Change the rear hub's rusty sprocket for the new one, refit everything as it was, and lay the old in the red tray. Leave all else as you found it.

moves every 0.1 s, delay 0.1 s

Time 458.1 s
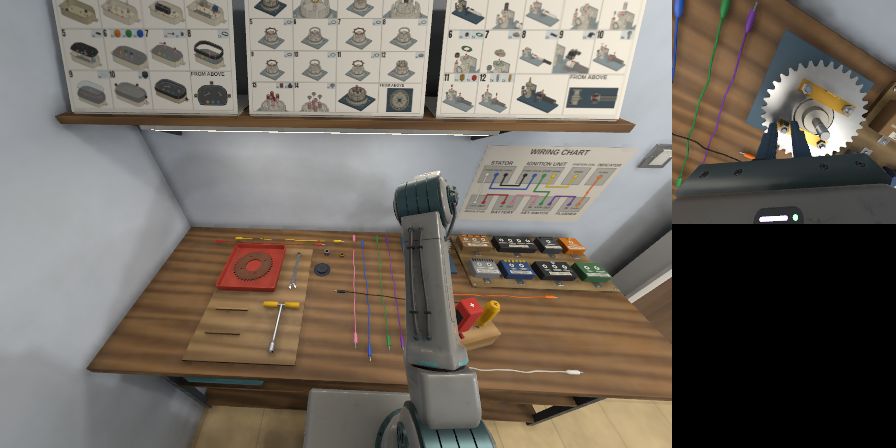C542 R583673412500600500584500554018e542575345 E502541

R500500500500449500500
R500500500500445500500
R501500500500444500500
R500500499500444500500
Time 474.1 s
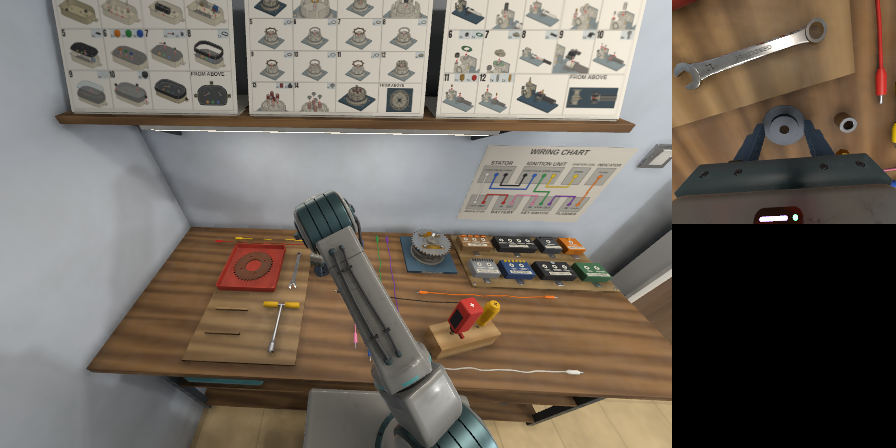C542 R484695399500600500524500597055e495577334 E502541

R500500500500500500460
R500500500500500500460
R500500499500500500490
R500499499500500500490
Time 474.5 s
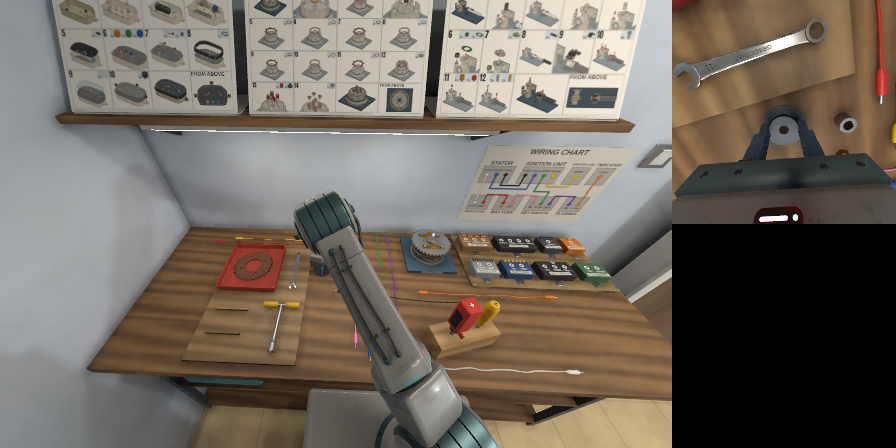C542 R484695399500600500524500597039e495577334 E502541

R501493500500500500490
R503484501
R509474502500498500500
R517467504500497500500
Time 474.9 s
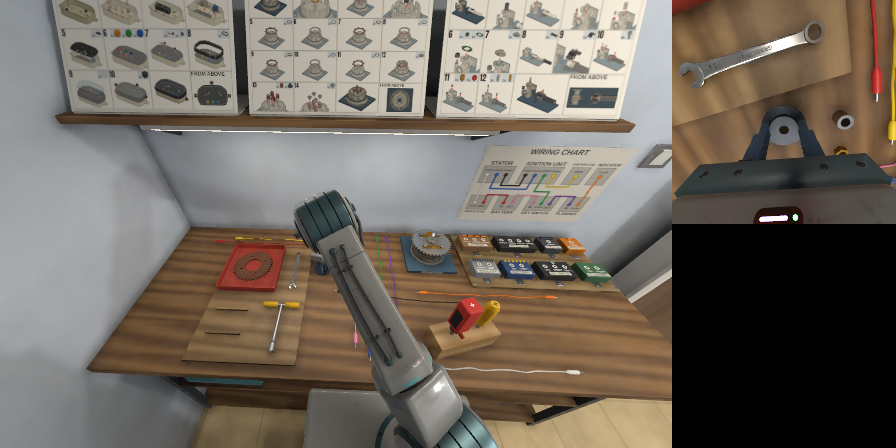C542 R484692399500600500524500597039e495575333 E502541

R528465508500496500500
R537466510500494500500
R543470510499492500500
R545474510499491500500
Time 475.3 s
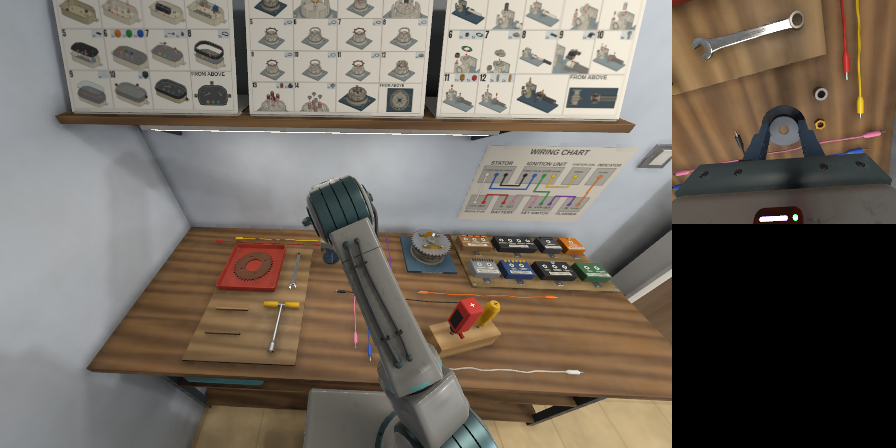C542 R495677402500600501518500598039e503567331 E502541

R546477511500491500500
R547478511500490499500
R549480511500489499500
R549483511500488500500
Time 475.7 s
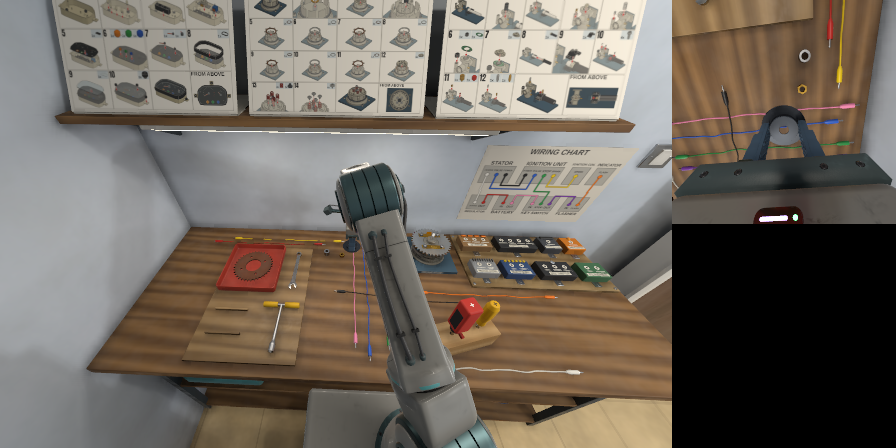C542 R515667407500600500504500600039e514562332 E502541

R550485510500487500500
R550485509500487500500
R551487508500488500500
R551488509500488500500
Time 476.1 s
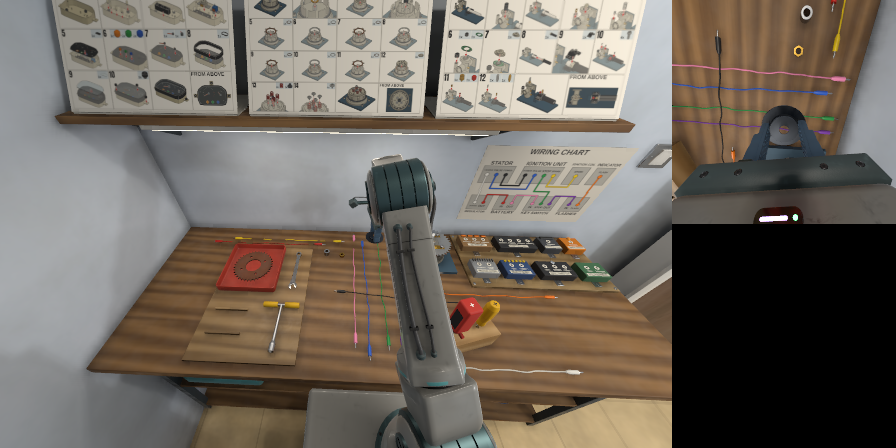C542 R536660411500600500485500599039e526561334 E502541

R551490508500488500500
R551491507500488500500
R552493507500488500500
R553495507500489500500
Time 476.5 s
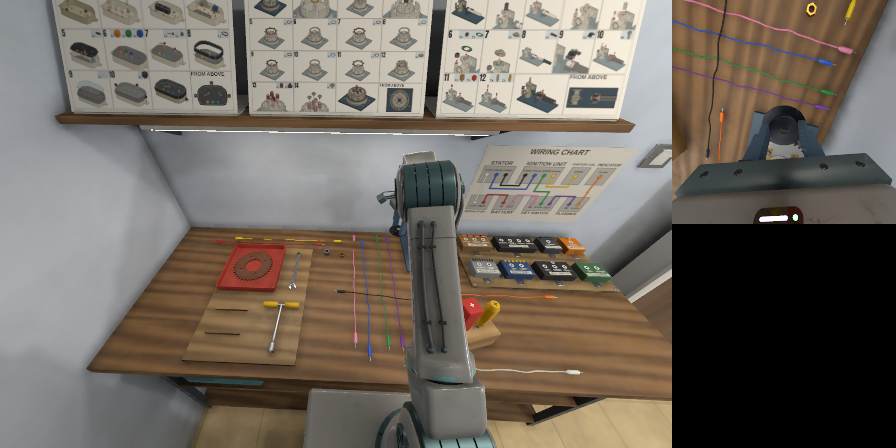C542 R558656415500600500467500595039e539562336 E502541

R553499506500491500500
R551501505500492500500
R545506504500493500500
R536511503500494499500
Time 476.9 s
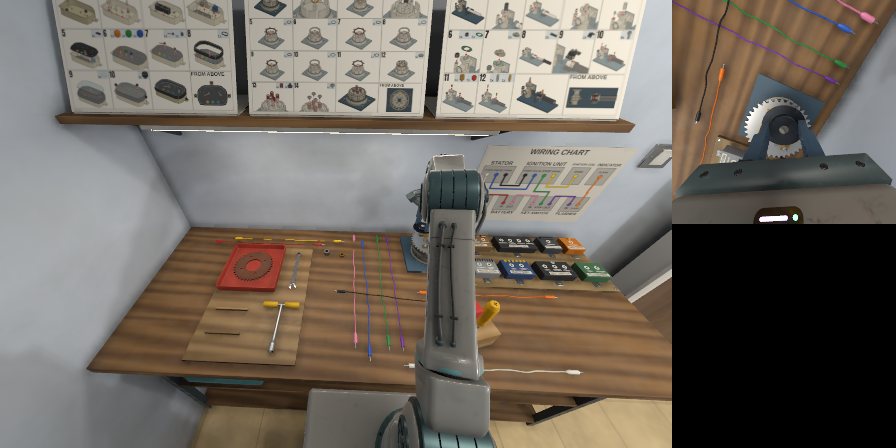C542 R580655418500600500454500589039e552568340 E502541

R523513502500496499500
R511512501501498500500
R503507500501499500500
R501502500
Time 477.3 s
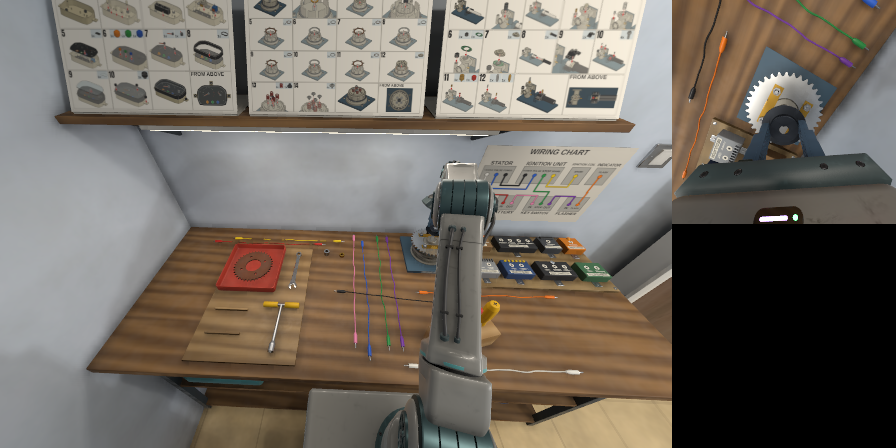C542 R591659419500600500448500586039e558574342 E502541

hold
hold
R500501500
R499503500
R499505500
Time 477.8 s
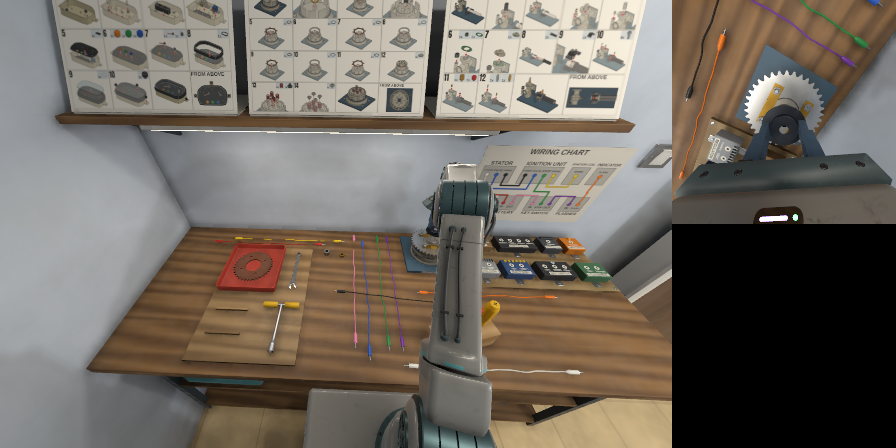C542 R591660419500600500448500585039e559574342 E502541

R500505500
R500505499
R500506499
R500506500
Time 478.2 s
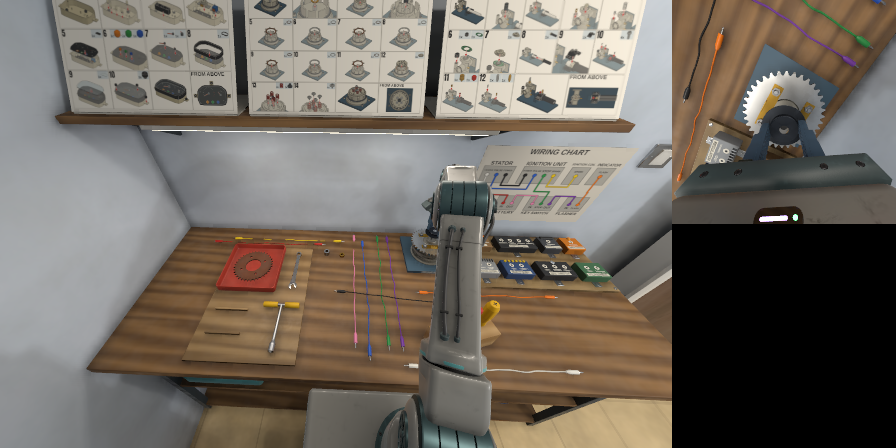C542 R591663419500600500448500585039e559575343 E502541

R500505500
R500503500
hold
hold
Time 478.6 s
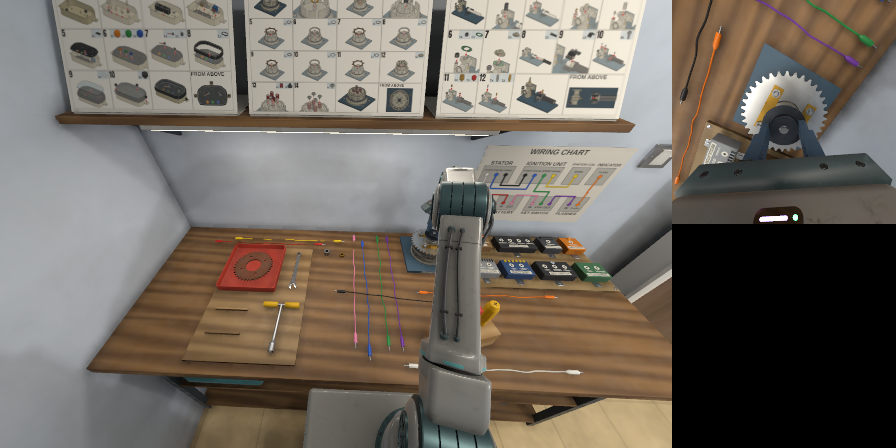C542 R591665419500600500448500585039e559576343 E502541

hold
R500504500
R500508500
R500510500
R500508500
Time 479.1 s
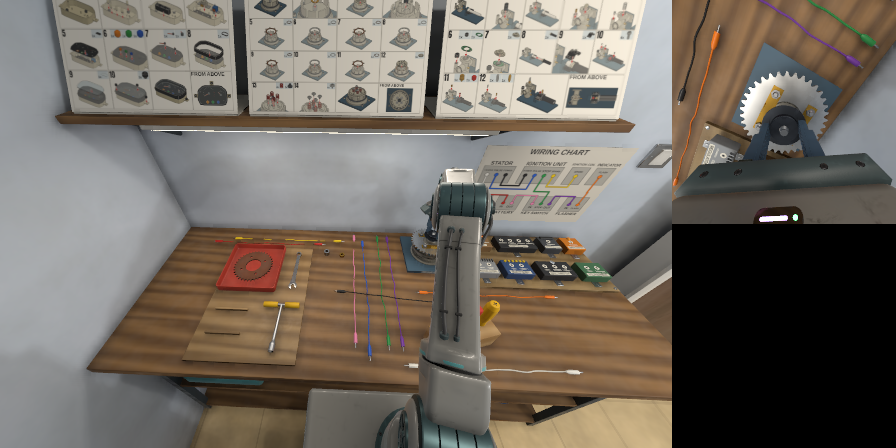C542 R591666419500600500448500585039e559576344 E502541

R500505499
hold
hold
hold
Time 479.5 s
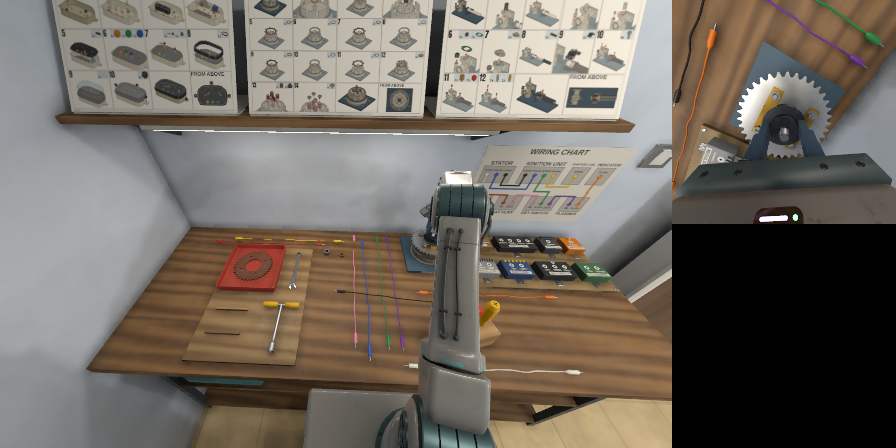C542 R591669419500600500448500585039e559577344 E502541

R500505500
R500511500
R500515500
R500515500
R500516500
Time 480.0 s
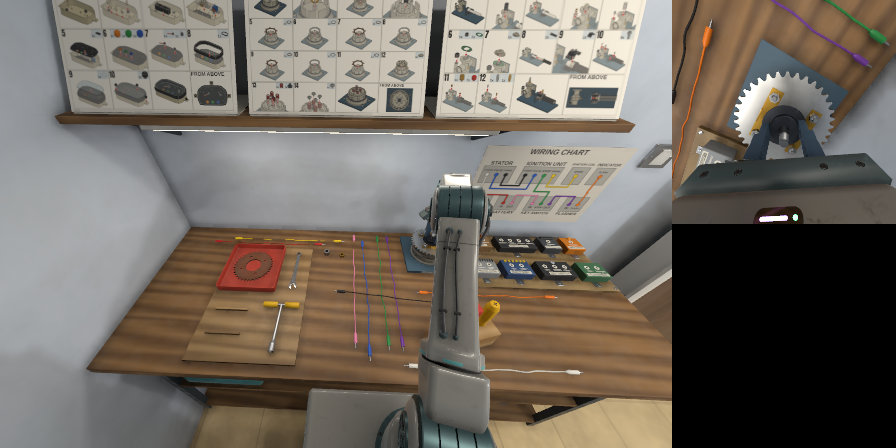C542 R591672419500600500448500585039e559579345 E502541

R500521500
R500520500
R500518499
R500513499
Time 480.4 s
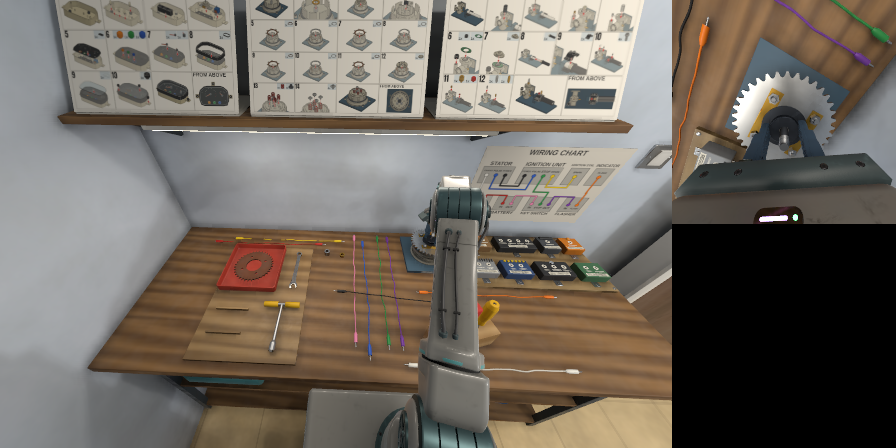C541 R591674420501600501448499586039e560580346 E502541

R500506499
R500501499
R500497499
R500496500
